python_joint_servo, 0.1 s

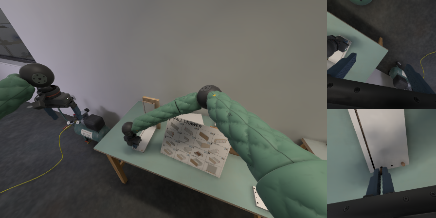R joints 84 2 -119 90 -101 63 115, 648 213 48, 6 -2 -100, -36 -93 0, 6. L joints 30 72 -14 127 87 -113 43, 562 468 423, 0 0 -100, 0 100 0, 110. Torso joints 831. Base. Camera 150 8 802, 78 -1 -62, 0 -100 1
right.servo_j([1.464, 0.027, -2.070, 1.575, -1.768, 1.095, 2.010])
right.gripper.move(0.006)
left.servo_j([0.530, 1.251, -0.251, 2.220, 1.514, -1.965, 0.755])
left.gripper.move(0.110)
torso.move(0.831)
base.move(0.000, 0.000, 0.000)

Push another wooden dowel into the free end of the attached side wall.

right.servo_j([1.453, 0.024, -2.076, 1.564, -1.777, 1.089, 2.008])
right.gripper.move(0.000)
